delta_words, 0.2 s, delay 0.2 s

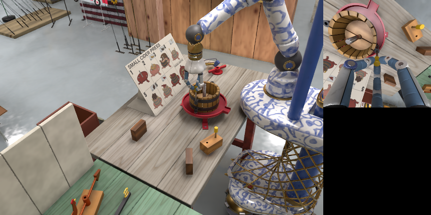R 99 703 1018, 1 100 -1, -55 0 -83, 10, tips 0 -14 146, 12 6 146, -10 6 146. Base. Camera 914, -5 62 78, 100 8 0

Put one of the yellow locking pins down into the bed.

R right 1 down 10 near 1 close 10t500512494i485490491m516492491 B500500500
